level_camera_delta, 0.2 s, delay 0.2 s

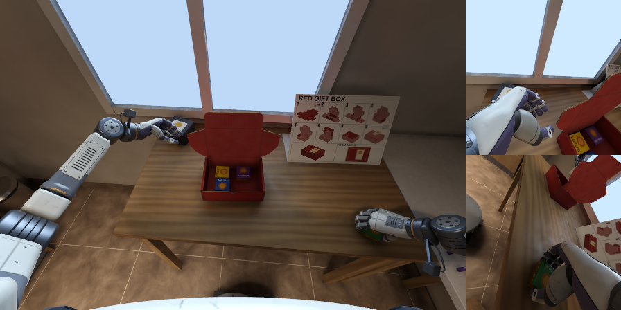R 480 687 225, 14 98 11, -82 5 57, 52, tips 16 12 124, 21 79 125, 4 79 125, -13 79 122, -27 75 109. L -216 520 527, 76 64 -6, -8 0 -100, 28, tips 15 -25 125, 21 -69 125, 4 -68 125, -12 -69 122, -28 -71 109. Base. Head 0 50. Camera 709, 0 77 64, 100 0 0

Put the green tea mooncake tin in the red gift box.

R455449517500493500486t500520497i500489499m500493499r500497500l500500500 Lt500500499i500500500m500500500r500500500l500500500 B500500500
